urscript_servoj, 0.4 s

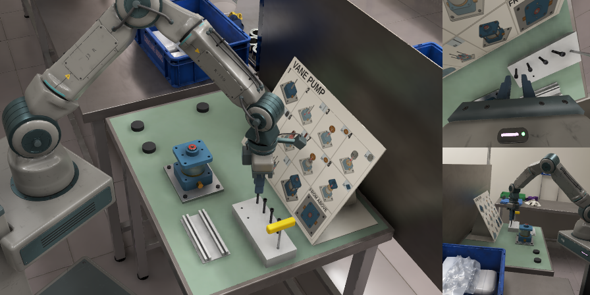R joints 25 43 -40 98 35 52 -29, 381 -424 100, 0 1 -100, -77 -64 -1, 22. Torso joints 510. Base. Camera -439 -954 1047, 60 47 -65, 63 -78 1
servoj([0.4338, 0.7578, -0.7005, 1.7100, 0.6031, 0.9076, -0.5142])
rq_move(203)
set_torso([0.510])
set_base([0.000, 0.000, 0.0000])

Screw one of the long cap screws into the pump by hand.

servoj([0.4410, 0.7739, -0.6854, 1.7205, 0.6175, 0.8751, -0.5243])
set_base([0.000, 0.000, -0.0002])
